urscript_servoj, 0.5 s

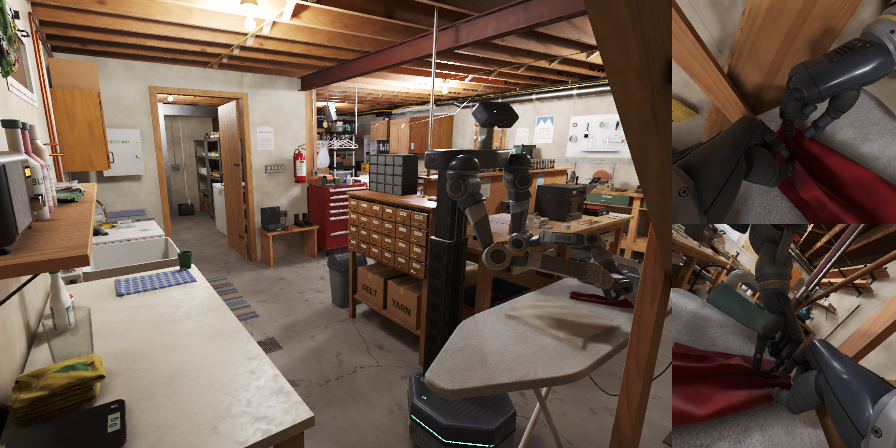R joints -1 36 -40 51 86 -45 -76, 532 141 63, 12 45 -88, 22 86 47, 6, tips 15 32 124, 16 62 126, 6 44 74, -10 40 66, -22 40 59. L joints 54 13 -51 89 34 -60 -6, 511 183 46, 0 -34 -94, -100 8 -3, 0, tips 15 -35 124, 16 -58 126, 6 -44 74, -10 -40 66, -21 -39 60. Torso joints 701. Base. Camera 917 -1456 630, -78 58 -21, 60 80 -1
servoj([-0.0219, 0.6355, -0.7055, 0.8977, 1.4950, -0.7796, -1.3321]) # right
rq_move(238) # right
set_thumb([0.015, 0.032, 0.124]) # right
set_index([0.016, 0.062, 0.126]) # right
set_middle([0.006, 0.044, 0.074]) # right
set_ring([-0.010, 0.040, 0.066]) # right
set_little([-0.022, 0.040, 0.059]) # right
servoj([0.9497, 0.2338, -0.8928, 1.5473, 0.5926, -1.0543, -0.0964]) # left
rq_move(254) # left
set_thumb([0.015, -0.035, 0.124]) # left
set_index([0.016, -0.058, 0.126]) # left
set_middle([0.006, -0.044, 0.074]) # left
set_ring([-0.010, -0.040, 0.066]) # left
set_little([-0.021, -0.039, 0.060]) # left
set_torso([0.701])
set_base([0.000, 0.000, 0.0000])

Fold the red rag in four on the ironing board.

servoj([-0.0323, 0.6210, -0.6934, 0.8774, 1.5067, -0.7618, -1.3626]) # right
set_index([0.016, 0.063, 0.126]) # right
set_middle([0.006, 0.043, 0.074]) # right
servoj([0.9492, 0.2334, -0.8931, 1.5460, 0.5924, -1.0522, -0.0968]) # left
